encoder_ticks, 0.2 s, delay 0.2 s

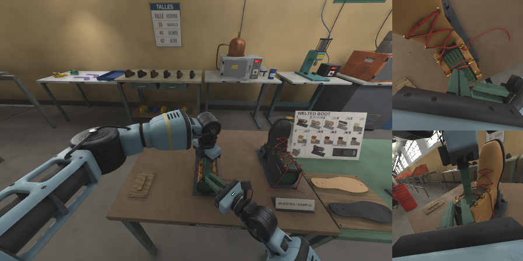R joints 18 21 -32 118 -145 22 -14, 455 -27 150, 70 71 -8, 71 -71 -1, 16. L joints 99 7 -89 72 -97 88 -159, 521 -6 155, 0 0 -100, -70 -71 0, 2. Torso joints 478. Base. Camera 150 7 614, 80 6 -60, 7 -100 0
2256,2292,1681,3391,398,2297,1887,16,3180,2125,1032,2870,948,3044,241,2,478,0,0,2048

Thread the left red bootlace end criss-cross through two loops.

2258,2289,1678,3384,401,2290,1886,16,3178,2126,1030,2873,946,3041,229,0,478,0,0,2048
